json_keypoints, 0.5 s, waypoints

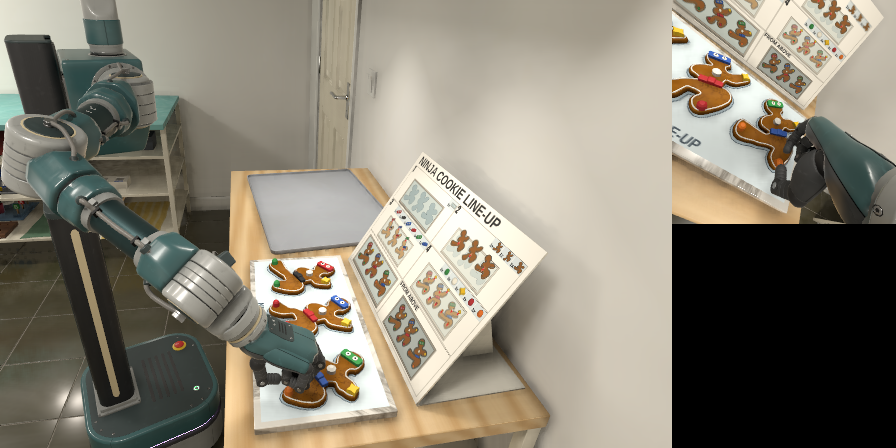R 138 -770 40, 0 0 -100, 94 -35 0, 10, tips 18 28 107, 18 62 108, 6 44 65, -10 42 58, -22 41 52. Base. Camera -67 -1187 554, 48 74 -46, 85 -52 5
{"arm": {"points": [137.9, -769.7, 160.2, 124.1, -764.5, 40.2, 151.9, -774.9, 40.2], "thumb": [17.6, 28.4, 107.2], "index": [17.8, 62.0, 108.0], "middle": [6.4, 43.9, 65.2], "ring": [-10.3, 42.4, 57.5], "little": [-21.8, 40.8, 52.2]}, "base": [0.0, 0.0, 0.000]}

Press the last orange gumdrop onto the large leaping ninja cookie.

{"arm": {"points": [151.0, -715.3, 238.8, 120.3, -703.7, 118.8, 181.8, -726.8, 118.8], "thumb": [14.9, 5.8, 123.3], "index": [14.5, 88.8, 124.3], "middle": [6.4, 43.4, 73.8], "ring": [-10.2, 40.7, 64.4], "little": [-21.1, 38.9, 58.0]}}
